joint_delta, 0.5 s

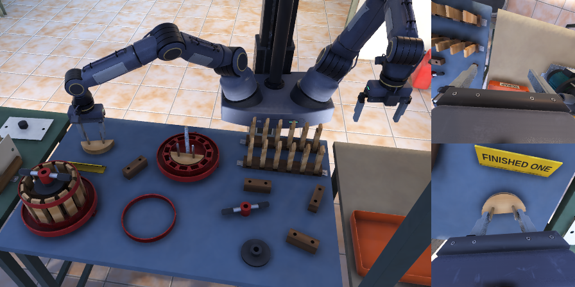R joints 33 44 -52 58 27 72 100, 343 -690 70, 0 0 -100, 11 -99 0, 59. L joints -16 14 -8 89 -18 81 12, 441 230 248, 0 0 -100, 0 100 0, 110. Torso joints 452. Base. Camera 1252 -246 931, -71 -1 -70, -1 100 0

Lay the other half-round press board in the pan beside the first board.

R380395495618406480282490 L500500500499500501500500
